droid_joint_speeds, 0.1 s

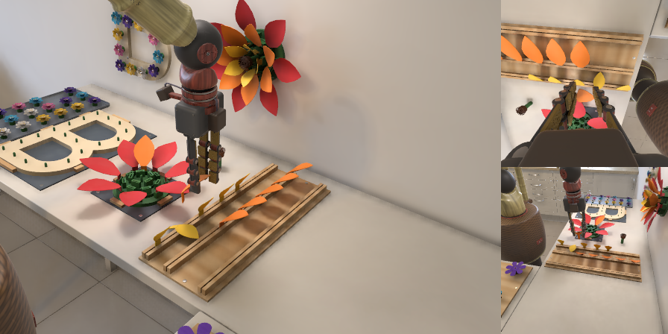R joints 11 -4 47 88 5 45 56, 549 -80 129, 7 5 -100, -94 -34 -8, 35. Torso joints 216. Base. Camera 53 -737 647, 59 62 -51, 74 -66 6

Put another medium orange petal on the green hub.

[-0.42, 0.09, -0.05, -0.11, 0.01, 0.02, -0.60, 0.74, 0.000, 0.000, 0.000, 0.00]
